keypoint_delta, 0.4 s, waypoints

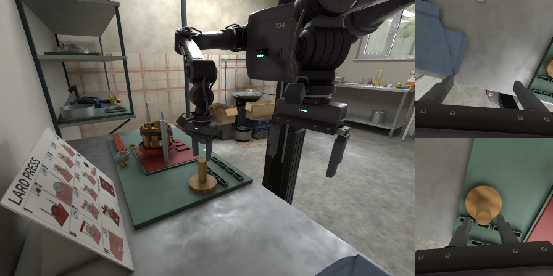R -21 305 618, 0 100 1, -80 0 60, 46. L 190 186 356, 0 100 0, -66 0 76, 110. Base. Camera 451, 0 36 93, 100 0 0

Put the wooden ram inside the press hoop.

R501527501499500499499501498 L500500500 B500500500
